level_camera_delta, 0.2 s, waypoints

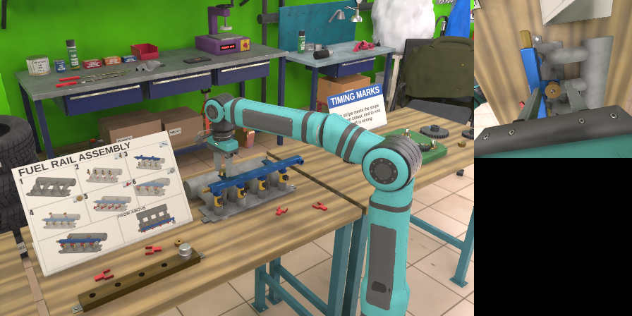R -57 667 1264, 0 100 0, -65 0 76, 47. Base. Camera 816, -1 44 90, 100 2 0

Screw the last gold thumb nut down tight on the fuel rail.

R498494497500494501500 B500500500
